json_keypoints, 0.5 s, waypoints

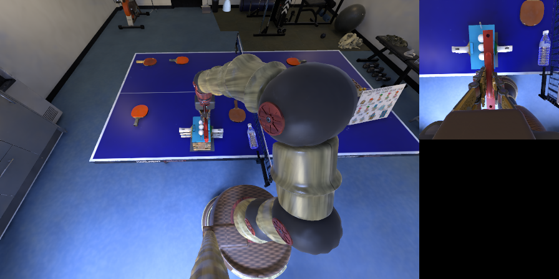R 542 185 406, 17 0 -99, -1 -100 0, 12. Base. Head -3 60. Camera 35 187 1038, 50 -2 -87, -5 -100 0
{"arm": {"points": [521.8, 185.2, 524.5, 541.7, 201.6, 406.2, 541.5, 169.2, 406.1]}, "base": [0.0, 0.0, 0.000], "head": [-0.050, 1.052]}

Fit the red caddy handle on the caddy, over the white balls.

{"arm": {"points": [527.7, 189.0, 521.9, 546.9, 198.8, 403.5, 546.7, 178.8, 403.5]}, "base": [67.8, 27.9, 0.001]}
